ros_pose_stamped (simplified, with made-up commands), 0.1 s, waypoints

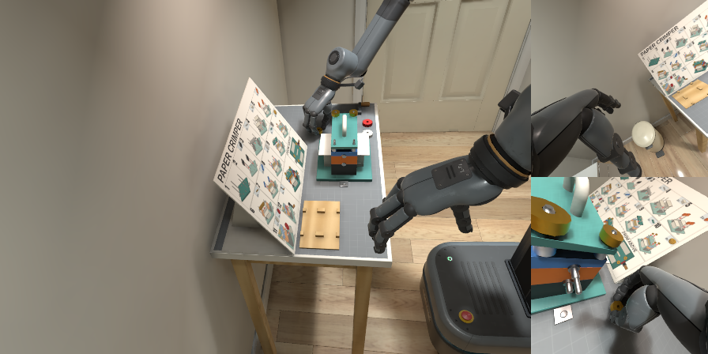R 633 -234 834, 1 1 -100, 79 61 2, 16, tips 17 31 123, 25 64 125, 6 64 124, -13 40 62. L 479 427 1159, 0 0 -100, -100 -1 0, 96, tips 17 13 122, 29 -106 123, 6 -107 125, -18 -107 121. Base. Camera 604 778 1609, 17 -70 -69, -99 -10 -14
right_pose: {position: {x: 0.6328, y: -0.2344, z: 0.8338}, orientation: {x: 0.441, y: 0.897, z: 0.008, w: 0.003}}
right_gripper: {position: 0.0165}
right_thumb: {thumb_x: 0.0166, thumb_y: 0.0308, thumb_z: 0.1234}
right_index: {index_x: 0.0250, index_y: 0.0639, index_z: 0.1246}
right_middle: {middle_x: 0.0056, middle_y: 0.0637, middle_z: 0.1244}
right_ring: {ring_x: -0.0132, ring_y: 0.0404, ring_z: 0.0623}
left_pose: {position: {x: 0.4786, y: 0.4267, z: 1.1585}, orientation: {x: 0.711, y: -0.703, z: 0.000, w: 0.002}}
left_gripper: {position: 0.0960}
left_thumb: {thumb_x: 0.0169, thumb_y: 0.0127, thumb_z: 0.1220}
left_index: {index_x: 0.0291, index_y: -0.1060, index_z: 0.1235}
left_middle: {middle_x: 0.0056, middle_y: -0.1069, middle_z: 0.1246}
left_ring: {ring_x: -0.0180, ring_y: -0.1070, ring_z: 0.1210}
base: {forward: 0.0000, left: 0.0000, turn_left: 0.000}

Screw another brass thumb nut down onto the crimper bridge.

right_pose: {position: {x: 0.6276, y: -0.2190, z: 0.9246}, orientation: {x: 0.259, y: 0.966, z: 0.012, w: 0.002}}
right_gripper: {position: 0.0018}
right_thumb: {thumb_x: 0.0177, thumb_y: 0.0433, thumb_z: 0.1200}
right_index: {index_x: 0.0241, index_y: 0.0572, index_z: 0.1226}
right_middle: {middle_x: 0.0056, middle_y: 0.0567, middle_z: 0.1216}
right_ring: {ring_x: -0.0132, ring_y: 0.0415, ring_z: 0.0578}
left_pose: {position: {x: 0.4778, y: 0.4268, z: 1.1589}, orientation: {x: 0.707, y: -0.707, z: 0.000, w: 0.000}}
base: {forward: 0.0001, left: 0.0000, turn_left: 0.001}
